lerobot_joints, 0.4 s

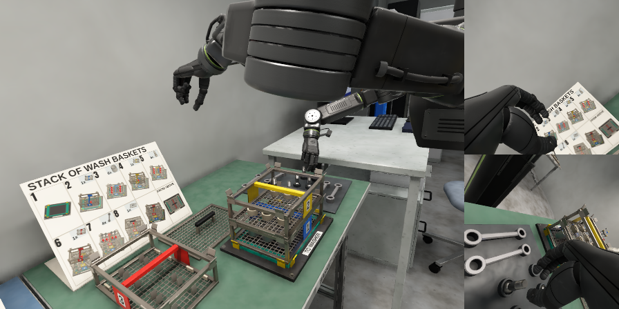R joints 58 57 -81 87 114 -64 -109, 457 -235 99, 18 11 -98, -50 87 0, 21, tips 13 23 105, 20 56 106, 6 56 106, -8 33 55, -18 33 50. L joints 111 71 -99 120 54 -60 60, 560 279 431, 37 0 -93, -93 0 -37, 26, tips 12 -20 105, 20 -59 105, 5 -58 105, -9 -34 56, -18 -33 50. Torso joints 859. Base. Camera 97 729 502, 58 -75 -31, -80 -59 -8
{"right_j1.pos": 57.5, "right_j2.pos": 56.7, "right_j3.pos": -81.1, "right_j4.pos": 86.9, "right_j5.pos": 114.4, "right_j6.pos": -64.1, "right_j7.pos": -108.6, "right_grip.pos": 26, "right_thumb_x.pos": 12.9, "right_thumb_y.pos": 22.6, "right_thumb_z.pos": 104.6, "right_index_x.pos": 20.4, "right_index_y.pos": 55.6, "right_index_z.pos": 105.6, "right_middle_x.pos": 5.6, "right_middle_y.pos": 56.2, "right_middle_z.pos": 105.5, "right_ring_x.pos": -8.2, "right_ring_y.pos": 33.4, "right_ring_z.pos": 55.2, "right_little_x.pos": -17.8, "right_little_y.pos": 33.0, "right_little_z.pos": 50.1, "left_j1.pos": 111.4, "left_j2.pos": 70.9, "left_j3.pos": -98.6, "left_j4.pos": 119.9, "left_j5.pos": 53.6, "left_j6.pos": -60.1, "left_j7.pos": 59.7, "left_grip.pos": 32, "left_thumb_x.pos": 12.4, "left_thumb_y.pos": -20.1, "left_thumb_z.pos": 104.5, "left_index_x.pos": 19.9, "left_index_y.pos": -59.0, "left_index_z.pos": 105.3, "left_middle_x.pos": 5.4, "left_middle_y.pos": -58.2, "left_middle_z.pos": 105.2, "left_ring_x.pos": -8.6, "left_ring_y.pos": -34.0, "left_ring_z.pos": 56.2, "left_little_x.pos": -17.7, "left_little_y.pos": -32.6, "left_little_z.pos": 50.1, "t1.pos": 858.6, "forward.pos": 0.0, "left.pos": 0.0, "turn_left.pos": 0.0}

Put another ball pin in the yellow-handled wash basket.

{"right_j1.pos": 56.0, "right_j2.pos": 54.1, "right_j3.pos": -83.3, "right_j4.pos": 82.7, "right_j5.pos": 115.1, "right_j6.pos": -62.0, "right_j7.pos": -112.4, "right_grip.pos": 26, "right_thumb_x.pos": 13.0, "right_thumb_y.pos": 22.5, "right_thumb_z.pos": 104.6, "right_index_x.pos": 19.4, "right_index_y.pos": 56.6, "right_index_z.pos": 105.6, "right_middle_x.pos": 5.5, "right_middle_y.pos": 56.2, "right_middle_z.pos": 105.5, "right_ring_x.pos": -8.2, "right_ring_y.pos": 33.5, "right_ring_z.pos": 55.3, "right_little_x.pos": -17.4, "right_little_y.pos": 33.4, "right_little_z.pos": 49.3, "left_j1.pos": 111.4, "left_j2.pos": 70.9, "left_j3.pos": -98.6, "left_j4.pos": 119.8, "left_j5.pos": 53.5, "left_j6.pos": -60.1, "left_j7.pos": 59.7, "left_grip.pos": 32, "left_thumb_x.pos": 12.6, "left_thumb_y.pos": -20.3, "left_thumb_z.pos": 104.9, "left_index_x.pos": 20.2, "left_index_y.pos": -59.6, "left_index_z.pos": 105.4, "left_middle_x.pos": 5.4, "left_middle_y.pos": -58.4, "left_middle_z.pos": 105.2, "left_ring_x.pos": -8.6, "left_ring_y.pos": -34.0, "left_ring_z.pos": 55.9, "left_little_x.pos": -17.5, "left_little_y.pos": -32.6, "left_little_z.pos": 50.2, "t1.pos": 858.8, "forward.pos": 0.1, "left.pos": -0.1, "turn_left.pos": 0.0}
